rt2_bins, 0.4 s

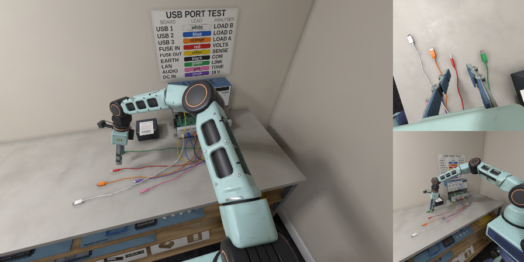R 587 346 932, 1 31 -95, 100 -7 -1, 50. Base. Camera 2 115 1554, 72 -18 -67, -24 -97 0

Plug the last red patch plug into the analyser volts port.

0 116 150 103 128 128 140 162 128 128 128
